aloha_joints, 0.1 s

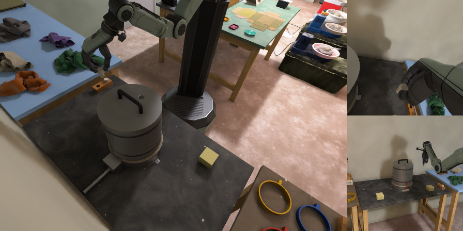R joints 33 44 79 -20 -91 28, 661 -443 320, 0 0 -100, 38 -93 0, 20, tips 20 37 148, 27 78 149, 5 74 150, -16 72 146. Torso joints 668. Base. Camera 1261 -72 816, -63 -3 -78, -14 99 8
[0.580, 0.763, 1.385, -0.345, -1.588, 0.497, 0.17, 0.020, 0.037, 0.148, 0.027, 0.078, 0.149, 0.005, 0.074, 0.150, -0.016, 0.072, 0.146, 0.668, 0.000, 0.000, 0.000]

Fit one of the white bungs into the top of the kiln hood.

[0.483, 0.827, 1.333, -0.457, -1.679, 0.661, 0.04, 0.020, 0.048, 0.146, 0.027, 0.072, 0.148, 0.005, 0.071, 0.148, -0.016, 0.071, 0.145, 0.668, 0.000, 0.000, 0.000]
